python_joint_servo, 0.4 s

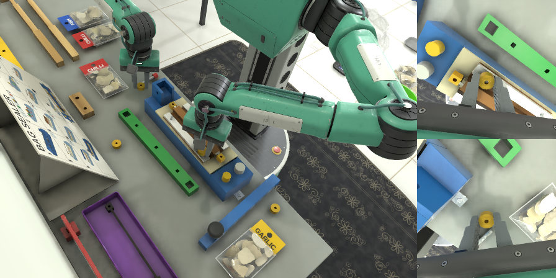R joints 80 38 -88 119 81 -90 -147, 471 -118 52, -1 0 -100, 75 -66 -1, 23. L joints 100 45 -106 114 93 -80 -94, 524 196 92, -1 0 -100, 33 -94 -1, 23. Torso joints 536. Base. Camera 966 497 854, -50 -33 -80, -68 72 13
right.servo_j([1.396, 0.668, -1.541, 2.085, 1.416, -1.566, -2.571])
right.gripper.move(0.023)
left.servo_j([1.751, 0.793, -1.846, 1.984, 1.631, -1.393, -1.635])
left.gripper.move(0.023)
torso.move(0.536)
base.move(0.000, 0.000, 0.000)

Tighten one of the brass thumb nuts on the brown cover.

right.gripper.move(0.000)
left.servo_j([1.734, 0.794, -1.825, 1.983, 1.624, -1.407, -2.524])
left.gripper.move(0.000)
